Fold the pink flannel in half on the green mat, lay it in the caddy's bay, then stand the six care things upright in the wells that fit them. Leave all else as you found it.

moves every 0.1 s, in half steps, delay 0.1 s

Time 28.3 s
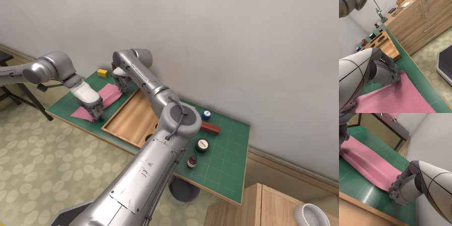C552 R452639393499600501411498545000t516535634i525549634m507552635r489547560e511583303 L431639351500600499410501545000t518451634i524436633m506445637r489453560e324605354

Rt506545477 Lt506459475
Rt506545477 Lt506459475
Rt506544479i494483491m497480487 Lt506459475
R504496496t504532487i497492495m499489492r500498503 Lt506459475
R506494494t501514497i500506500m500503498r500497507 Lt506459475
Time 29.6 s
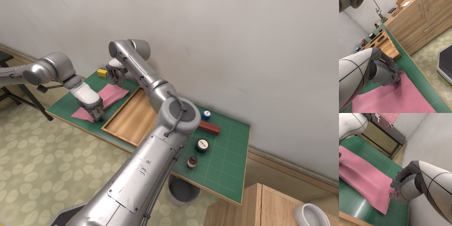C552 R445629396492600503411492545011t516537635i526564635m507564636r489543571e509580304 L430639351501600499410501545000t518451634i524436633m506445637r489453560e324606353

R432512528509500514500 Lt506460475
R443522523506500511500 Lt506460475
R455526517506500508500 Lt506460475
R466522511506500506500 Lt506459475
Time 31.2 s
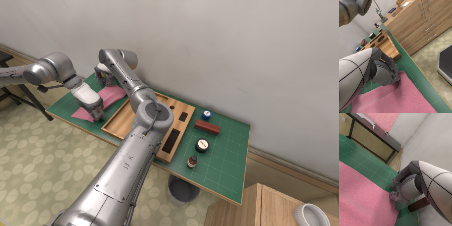C552 R428639404481598510412479543010t516537635i526564635m507564636r489543571e494589309 L431639351501600499410501545000t518451634i524436633m506445637r489453560e324606353

R516502496 Lt506460475
R517500497 Lt506460475
R517500497 Lt506460475
R518500496t499495501 Lt506460475
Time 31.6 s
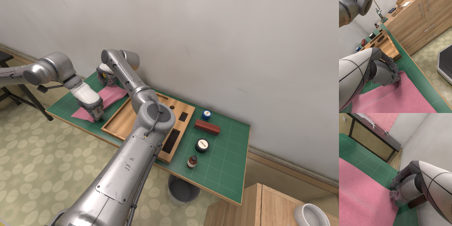C552 R430640404481598510412479543007t517541634i526564635m507564636r489543571e495590309 L431639351501600499410501545000t518451634i524436633m506445637r489453560e324606353

R518498496 Lt506460475
R518498496t499493501 Lt506460475
R516500496 Lt506460475
R510500496t499494501 Lt506460475
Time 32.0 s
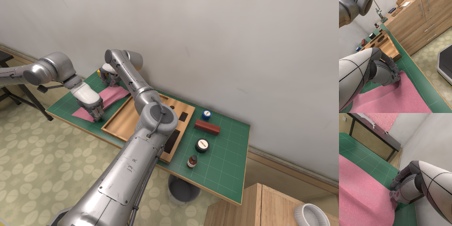C552 R434640403481598510412479543008t517539634i526564635m507564636r489543571e497590308 L431639351501600499410501545000t518451634i524436633m506445637r489453560e324606353

Rt499493502 Lt506460475
Lt506460475
Lt506460475
R503496497t499493502e496492504 Lt506460475
R503486497 Lt506460475
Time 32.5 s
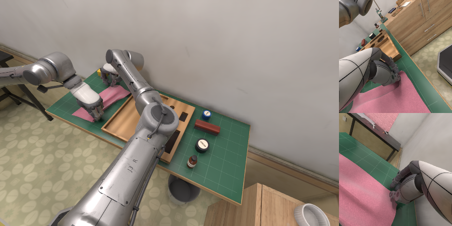C552 R434639403481598510412479543008t517539634i526564635m507564636r489543571e497590308 L431639351501600499410501545000t518451634i524436633m506445637r489453560e324606353

R504472496t499493502 Lt506460475
R510462490497500497500t500498500 Lt506460475
R520458483496500493500t501504499 Lt506460475
R534458474493500487500 Lt506460475
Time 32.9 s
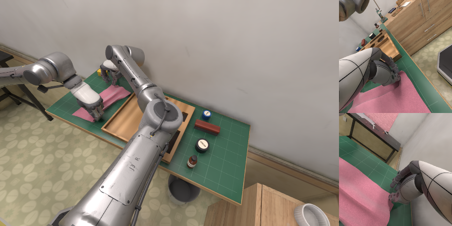C552 R436634402483598508412481544015t515532636i526564635m507564636r489543571e500587308 L431639351501600499411501545000t518451634i524436633m506445637r489453560e324606353

R547464470491500483500t501504499 Lt506460475
R552478467491500483500 Lt506460475
R548488469493500484500e527472490 Lt506460475
R542494474494500489500 Lt506460475
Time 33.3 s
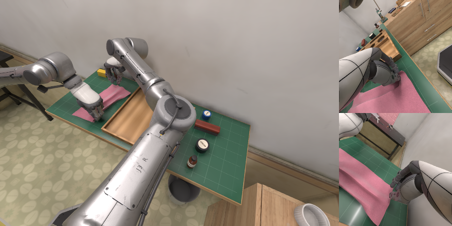C552 R446628396494600503411494545010t516537634i526564635m507564636r489543571e507580306 L431639351501600499410501545000t518451634i524436633m506445637r489453560e324606353

R531498480494500492500 Lt506460475
R516498487 Lt506460475
Lt506460475
Lt506460475
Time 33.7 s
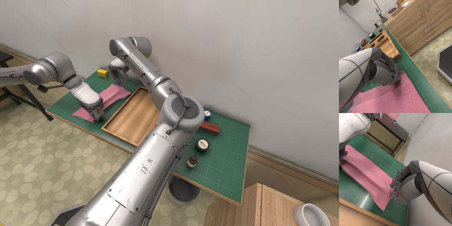C552 R452628393499600500411499545010t516537634i526564635m507564636r489543571e511577304 L431639351501600499410501545000t518451634i524436633m506445637r489453560e324606353

Lt506460475
R503502497t500498500i500502500m500503500 Lt506460475
R506510497501500504500t499494500i500506500m500506500 Lt506460475
R507518499506500508500t499491500i500509500m500509500 Lt506460475
R510522499507500510500t498489500i500511500m500510500 Lt506460475
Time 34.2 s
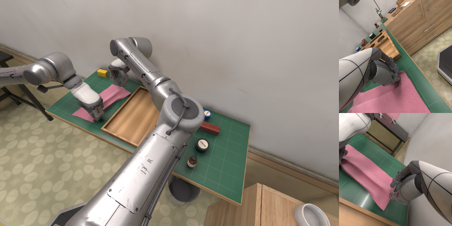C552 R452629393498600501411498545014t516535634i526566635m507566636r489543571e511578304 L431639351501600499410501545000t518451634i524436633m506445637r489453560e324606353

R510522499506500508500t498489500i500511500m500511500 Lt506460475
R507524496503500508500t498490500i500511500m500511500 Lt506460475
R503522497503500506500i500507500 Lt506460475
R503522497 Lt506460475
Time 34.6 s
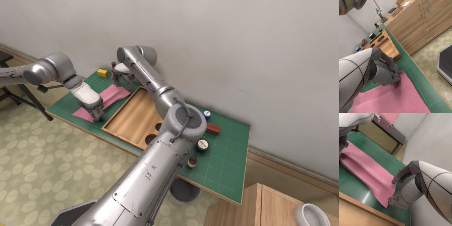C552 R453634394492600504411491544041t514522634i526580635m507580636r489543571e513583301 L431639351501600499410501545000t518451634i524436633m506445637r489453560e324606353

R501518499501500501500 Lt506460475
R500514497 Lt506460475
R500510497 Lt506460475
Lt506460475
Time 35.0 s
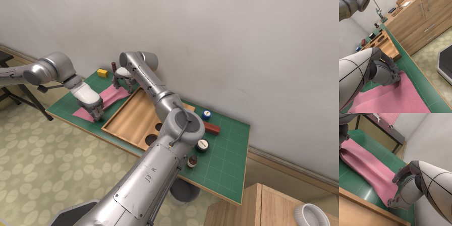C552 R453639394490599505411489544048t513519634i526583635m507583636r489543571e513587301 L431639351501600499410501545000t518451634i524436633m506445637r489453560e324606353

Lt506460475
Lt506460475
Rt500499500 Lt506460475
Rt501504500i500498500m500497500 Lt506460475
R500502497t501507500i500494500m500494500 Lt506460475
Rt502510500i500491500m500491500 Lt506460475
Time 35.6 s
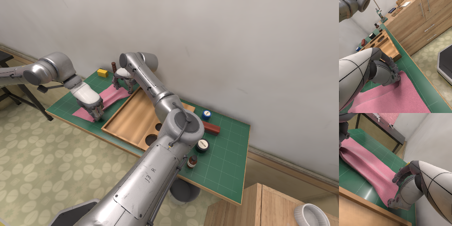C552 R453639394491599505411489544047t513519634i526583635m507583636r489543571e513587301 L431639351501600499410501545000t518451634i524436633m506445637r489453560e324606353

Rt502511500i500489500m500493500 Lt506460475
Rt500500499i500495500m500494500 Lt506460475
Rt501504499i500499500m500498499 Lt506460475
Rt502522494i499492497m499490496r500501498 Lt506460475
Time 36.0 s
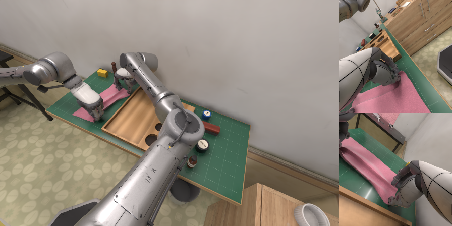C552 R454639394491599505411490545032t514524635i526572635m507574636r489543571e513587301 L431639351501600499411501545000t518451634i524436633m506445637r489453560e324606353

Rt504538487i498483494m499483493r500500497 Lt506460475
Rt505543482i497480493m499481492r500500497 Lt506460475
Rt502526488r500500497 Lt506460475
Rt500515494i499490497m500494498r500500497 Lt506460475
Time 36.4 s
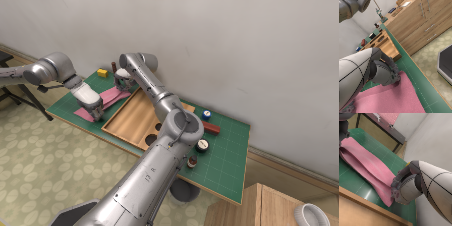C552 R453640394491599505411489544000t519548628i525563632m506560630r489543569e513587301 L431639351501600499410501545000t518451634i524436633m506445637r489453560e324606353

R501498496t499507498i500491498m500497500r500500497 Lt506460475
Rt498502500i500493499m500499501r500501497 Lt506460475
R500496497t498499501i499496500m500501502r500500499 L500498497t504466480i499510497m498520487r500501501
Rt497490503i500504501m500507503r500500503 Lt501486493i500506500m500507494r500502505
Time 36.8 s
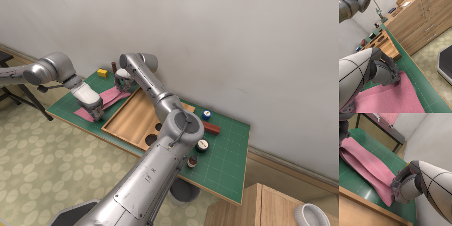C552 R453640394490599505411489544000t519549629i525562634m506559631r489544565e513587301 L431639351501600499410501545000t518451634i524436633m506445637r489453560e324606353

R499490499t496482504i500510501m500513503r500499506 Lt499506499i501502502m500494498r500504508
R499482499t497481504i501512501m500513502r500500506 Lt498511501i501501502m500492499r500503508
R499472496499500499500 Lt498513501i501501501m500492499r500501506
R500464494t499495501 Lm500494500
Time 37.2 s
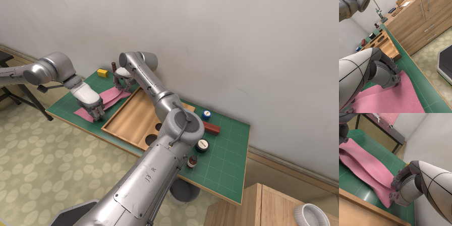C552 R453638394490599505411489544022t516533633i525570635m506571635r489543570e513586301 L431639351501600499411501545001t518455633i525437635m506440635r489457568e324606353

R507466487499500496500 Lt499503500m500498500
R516474479499500496500e517476494 Lm500501501
R521486470499500496500 Lt500497500i500502499m501500500
R523498466499500496500 Lt501492498i499505499m500503499r500500499
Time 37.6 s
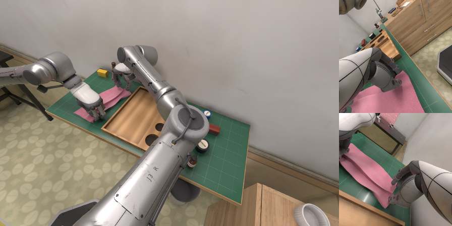C552 R455632392493600504411492545030t515528634i526574635m506574635r489544571e516582300 L430639351501600499411501545012t516464634i526436636m507435635r489457571e324606353

R520506472497500497500 Lt501487496i499507498m500505497r500500497
R513508482 Lt501490497m499504498
R504506490 Lt500497499i500502499r500500497
R501502496 Lt499500500i500501500m500499501r500500497
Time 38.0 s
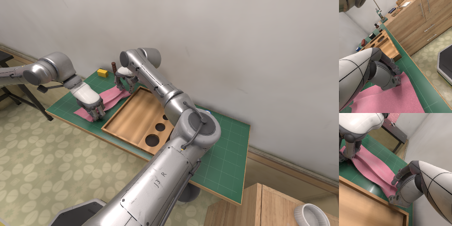C552 R459632387495600503411494545030t515528634i526574635m506574635r489544571e521581297 L431639351501600499411501545000t518456632i525441635m507440633r489457568e324606353

Lt499502501m500498502r500500497
Li499500500m500497501r500499497
Lt499502501m500498501
Lr500499500
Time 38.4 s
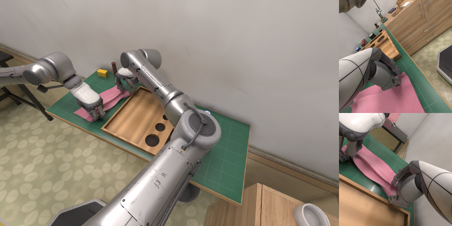C552 R459633386495600502411494545030t515528634i526574635m506574635r489544571e521582296 L431639351501600499411501545002t517457633i525441635m506438634r489456565e324606353

Lt499501500i501500500r500500502
Rt500503500 Lt499502500r500500503
R494500492500500497500t501506500i500497500m500496500 Lr500500503
R490504484499500496500t501506500 Li500499501
R487508484497500494500t501505500i500496500m500496500 Lr500500502
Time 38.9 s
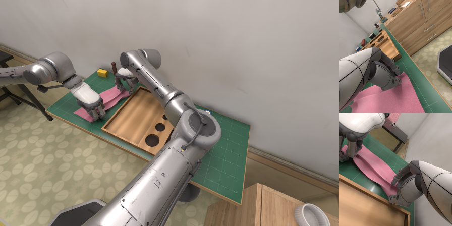C552 R458633386496600502411495545027t515530634i526573635m506573635r489544571e521581296 L431639351501600499411501545005t517460633i526441635m506437635r489456567e324606353

R491514489497500494500i500496500m500496500
R493516493m500496500
R496518496499500499500t500501500i500496500 Lr500501501
R500516497t501506498i500499499m500498499 Lt500501501
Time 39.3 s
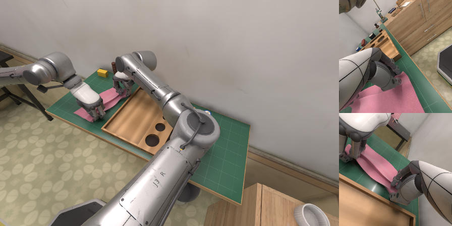C552 R456636384499600500411499545017t516535634i526568635m506568635r489544571e520582297 L430639351501600499411501545006t517460633i526440636m506437635r489456569e324606353

R501514499t500501500i500501500m501500500
R503508497i500501500
R501504496t500506498i499497500m500497499r500500499
R501502496t501516494i499492498m499493497r500500497 Lt500499500i500501500
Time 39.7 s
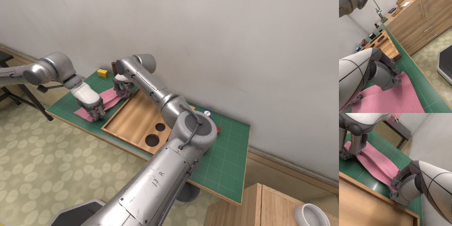C552 R456639384499600500411500545014t516537634i526568635m507566635r489544571e519584297 L431639351501600499411501545007t517461634i526440636m506437635r489457570e324606353

R500502497t502518494i499491498m499492497
Rt498492502i501502501m500503502r500500501
Rt498487504
Rt497486504i501504502m501506503 Lm500501500
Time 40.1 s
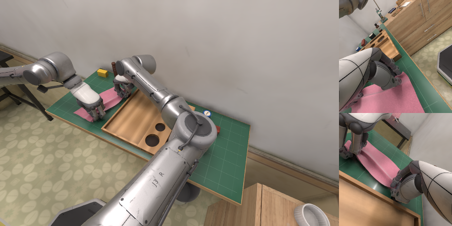C552 R456640384499600500411500545000t518546631i525563634m506561633r489544569e519584297 L431639351501600499411501545005t517460634i526440636m506437635r489457570e324606353

Rt499495502i500501501m500502501
Rt500500499
Rt500501500
Rt501506500i500496500m500497500 Lt501492498i499504499m500503499
R500500497t501505500i500493499m500494499 L501500499t502478492i498511496m500510496r500499498
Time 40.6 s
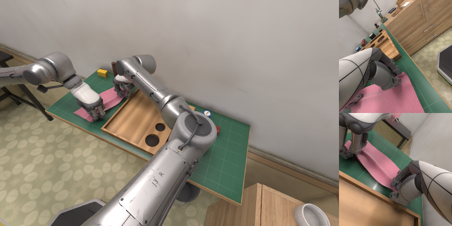C552 R456640384499600500411500545014t516535634i526566636m506566636r489544571e519584297 L431639351501600499411501545005t517460634i526440636m506438635r489457570e324606353

Rt501506500m500494500 Lt504466483i496517492m499516492r500500497
R500500497t501505500i500493500m500495500 Lt505461477i495521489m499517490r500500497
Rt501505500m500495500 Lt505462477i495522489m499515491r500500497
Rt501506500i500494500m500495500 Lt505462477r500500497
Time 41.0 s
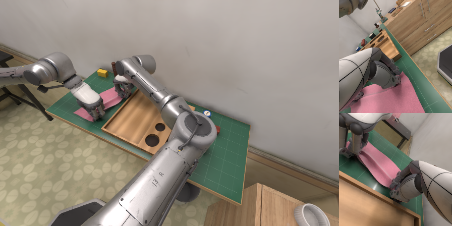C552 R456640384499600500411499545002t517541635i526559636m507560636r489544571e519584297 L431640351501600499411501545000t518455633i525441635m505445632r489456567e324606353

Rt501507499i499493498m500494499 Lt505463478m500513493r500499497
R501496496t501504499i499496499m500494499 L500496497t505463478r500499497
R500490497t501510497i498494498m500496498 L500490497t505463478r500499497
R496478501t503527490i496486495m499489494r500500498 L500480497t505463478r500499498
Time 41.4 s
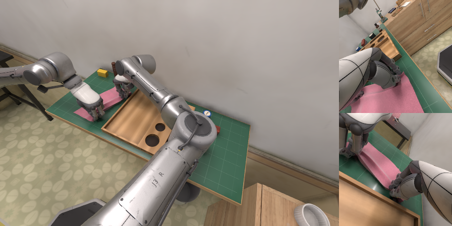C552 R456640384499600500411500545000t517541636i527557636m507556636r489544571e519584297 L431639351501600499411501545000t518454633i527441635m506446632r489455563e324606353

R492468503t506542479i493478490m498483489r500500497 L499470499t505463478r500499498
R489462503501500501500t507548472i492475488m497479486r500500497 L499464499t505463478r500499499
R489460503t507548472r500500497 L499464499t505463478r500499499
R492464503t507548472m497479486r500500497 L499468499t505463478
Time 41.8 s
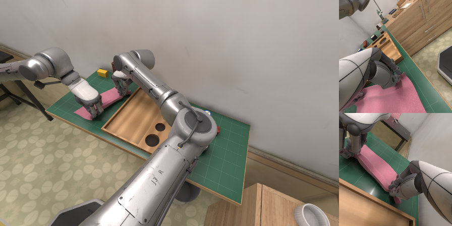C552 R454634385499600500411499545000t517543635i528556636m507555636r489544568e519581298 L430634351501600500410501545000t518454633i527441635m506446632r489454560e324603355

R496474501t507548473i491475488r500500497 L499476499t505463478
R497486500t507547473r500501497 L500488497t505463478
Rt507547473r500501497 Lt505463478
Rt507548473r500501497 Lt505463478
